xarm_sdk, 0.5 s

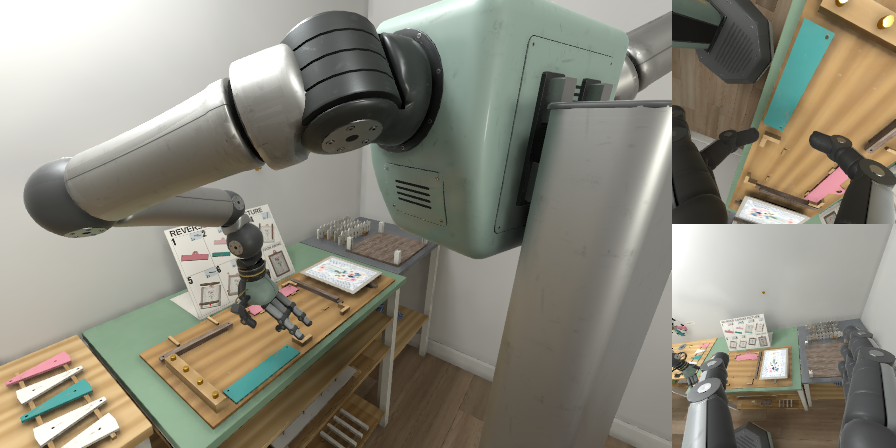R 427 -539 661, 82 43 -38, 40 -90 -14, 126, tips 0 -75 145, 23 74 147, 0 74 147, -23 74 147. L 408 212 125, -2 -14 -99, 78 62 -10, 53, tips 0 37 133, 23 -103 129, 0 -34 135, -23 -103 129. Base. Camera -228 427 611, 80 -51 -32, -54 -84 2
right.set_servo_cartesian([427.0, -539.2, 661.1, -159.2, -66.2, 4.8])
right.set_gripper_position(850)
right.move_thumb(0.0, -75.3, 145.1)
right.move_index(23.0, 73.6, 146.7)
right.move_middle(0.0, 73.6, 146.7)
right.move_ring(-23.0, 73.6, 146.7)
left.set_servo_cartesian([408.0, 212.1, 125.4, -174.0, 5.4, 129.1])
left.set_gripper_position(360)
left.move_thumb(0.0, 36.6, 132.7)
left.move_index(23.0, -103.0, 128.7)
left.move_middle(0.0, -34.5, 134.8)
left.move_ring(-23.0, -103.0, 128.7)
base.move(0.0, 0.0, 0.0)

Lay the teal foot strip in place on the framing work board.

right.set_servo_cartesian([427.0, -539.0, 661.2, -159.3, -66.3, 4.9])
left.set_servo_cartesian([397.2, 228.5, 68.6, -179.9, 0.5, 112.3])
left.set_gripper_position(362)
left.move_thumb(0.0, 36.7, 132.7)
left.move_index(23.0, -102.9, 128.7)
left.move_middle(0.0, -35.4, 134.6)
left.move_ring(-23.0, -102.9, 128.7)
base.move(-0.1, 0.1, 0.0)
